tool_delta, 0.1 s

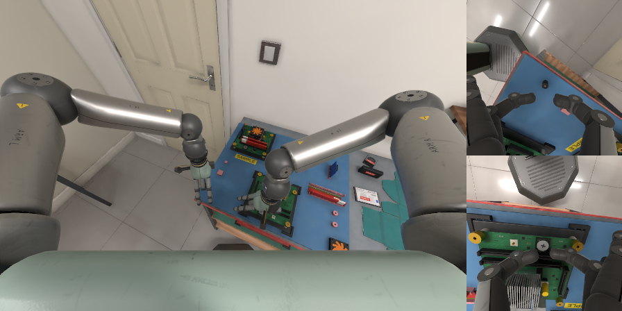R 114 636 186, -3 100 0, -97 -3 22, 16, tips 0 -18 129, 23 103 129, 0 16 131, -23 98 133. L -125 623 310, 0 100 -4, -12 4 99, 25, tips 0 23 129, 23 -103 129, 0 -20 130, -23 -103 129. Base. Head 0 54. Camera 690, 0 81 58, 100 0 0

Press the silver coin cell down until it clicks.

R500500501500499505495t500504500i500500500m500496499r500505495 L500500500500500500500t500500500i500501500m500500500r500500500 B500500500
